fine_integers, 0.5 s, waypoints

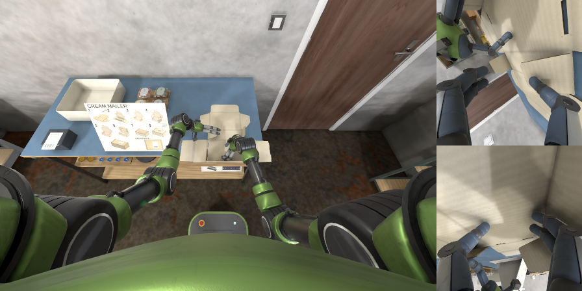R 523 -45 822, 2 43 -90, -98 17 6, 69, tips 0 -42 145, 12 45 147, -12 42 147. L 626 21 878, 2 -90 -44, 49 39 -78, 68, tips 0 42 145, 12 -43 147, -12 -43 146. Base. Head 0 62. Camera 94 1 1696, 47 0 -88, 0 -100 0
52292,-4467,82199,-17891,21558,4753,6885,0,-4216,14480,1152,4523,14682,-1152,4234,14662,62594,2124,87757,6144,23713,-14708,6838,0,4245,14529,1152,-4288,14667,-1152,-4319,14642,0,0,0,5,10809

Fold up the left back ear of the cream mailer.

51995,-4365,80902,-17956,21623,4903,7202,0,-4868,14630,1152,3632,14693,-1152,4238,14665,62521,897,86191,6431,23599,-14994,6890,0,4265,14629,1151,-4254,14666,-1151,-4326,14666,-1,-7,-3,2,10809
